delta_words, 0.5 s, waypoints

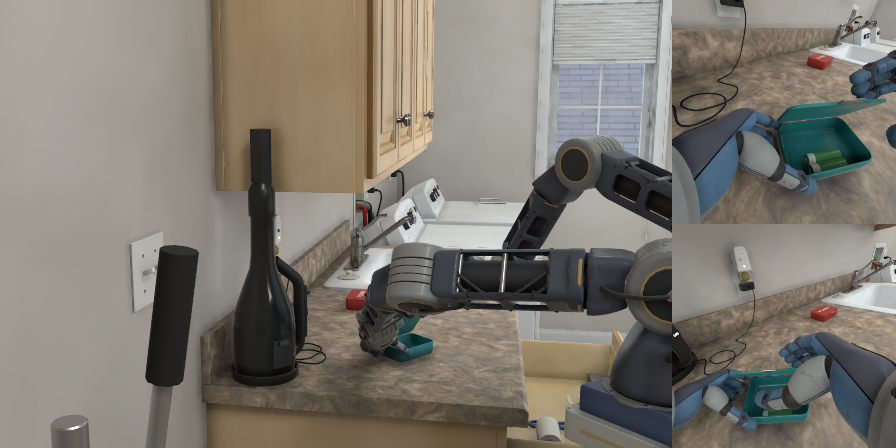R 180 462 1651, -78 57 -25, -31 0 95, 56, tips 13 5 104, 18 73 105, 3 74 105, -10 74 102. L 123 549 1628, 59 62 52, 73 -13 -67, 51, tips 11 5 104, 16 -79 107, 5 -37 53, -9 -36 47. Camera 776, 0 16 99, 100 0 0

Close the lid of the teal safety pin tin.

R right 20 down 42 near 24 ccw 2 close 1t500500500i500501500m500500500r500500500 L left 1 down 3 near 1 ccw 1 close 14t498461500i500531499m500500500r500501501
